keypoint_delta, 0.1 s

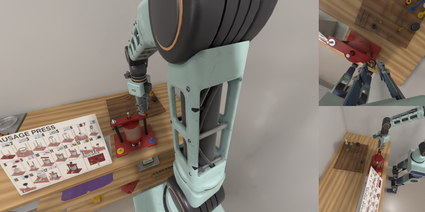R -85 453 441, 0 100 0, 42 0 91, 32. Base. Camera 709, 0 70 71, 100 0 0

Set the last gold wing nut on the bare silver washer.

R494479528495501502504501497 B500500500
